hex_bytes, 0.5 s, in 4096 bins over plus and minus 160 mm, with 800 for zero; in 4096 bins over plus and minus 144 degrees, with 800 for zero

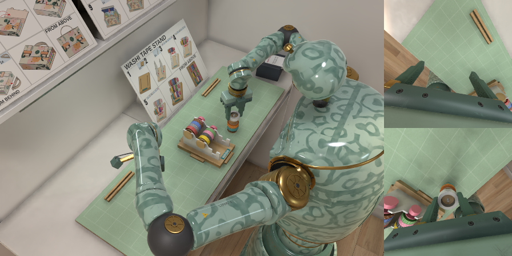R 170 950 961, 1 100 0, 93 -1 37, 44. L -119 871 586, 0 100 -1, -4 1 100, 110. Base. Camera 1048, 0 73 68, 100 0 0

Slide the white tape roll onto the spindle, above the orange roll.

8007FE948800800800B10800800800800800800000800800800
